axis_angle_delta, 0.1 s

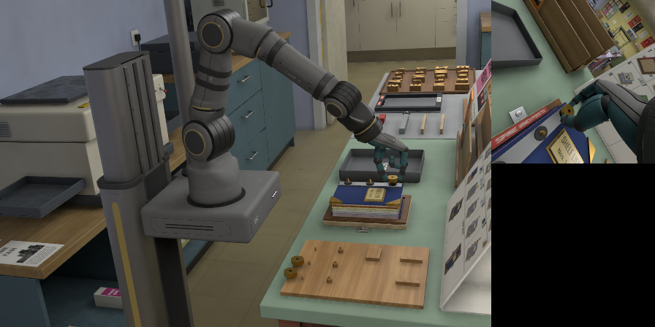R 496 -6 73, -1 -2 -100, 95 31 -2, 9, tips 13 25 104, 14 55 105, 5 37 53. Base. Camera 635 -1274 588, -34 88 -34, 94 32 -10

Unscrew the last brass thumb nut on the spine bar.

position: 0.2 0.1 0.2; rotation: 0.04 0.00 1.00 32.2; gripper: 0.0; thumb: 0.1 1.2 -0.3; index: 0.1 -1.3 -0.4; middle: 0.0 0.0 0.0
base: 0.0 0.0 0.0
